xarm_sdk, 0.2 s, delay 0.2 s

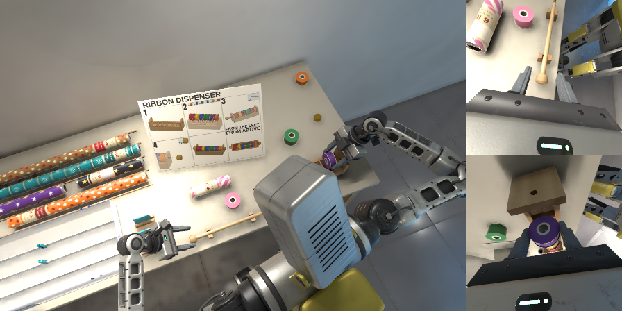R 296 -332 93, 10 48 -87, -98 20 0, 57. L 332 233 65, -15 -72 -68, -98 20 0, 50. Base. Camera 33 197 1145, 40 -21 -90, -53 -85 -4
right.set_servo_cartesian([296.5, -331.7, 92.9, -179.7, 29.6, -101.3])
right.set_gripper_position(438)
left.set_servo_cartesian([331.7, 233.0, 64.7, 179.8, -47.0, -101.4])
left.set_gripper_position(384)
base.move(0.0, 0.0, 0.0)

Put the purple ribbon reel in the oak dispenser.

right.set_servo_cartesian([296.1, -333.4, 64.6, -180.3, 28.9, -101.5])
right.set_gripper_position(360)
left.set_servo_cartesian([331.7, 232.9, 64.7, 179.8, -47.0, -101.4])
